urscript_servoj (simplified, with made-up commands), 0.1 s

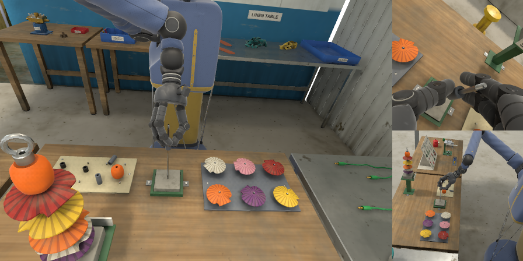R joints 122 25 -114 117 -66 -21 -124, 828 -37 214, 67 3 -74, 43 -83 35, 8, tips 0 -16 177, 15 13 177, -15 16 178. Torso joints 564. Base. Camera 1361 -14 655, -80 8 -60, 4 100 9
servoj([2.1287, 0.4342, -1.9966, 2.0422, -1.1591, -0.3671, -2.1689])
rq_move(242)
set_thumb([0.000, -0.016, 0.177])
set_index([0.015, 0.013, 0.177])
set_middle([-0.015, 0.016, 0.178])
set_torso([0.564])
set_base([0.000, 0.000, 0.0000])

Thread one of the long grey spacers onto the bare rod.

servoj([2.0705, 0.4245, -2.0278, 2.0482, -1.1324, -0.4415, -2.1611])
rq_move(255)
set_thumb([0.000, -0.013, 0.176])
set_middle([-0.015, 0.011, 0.177])
set_base([0.000, 0.000, 0.0001])
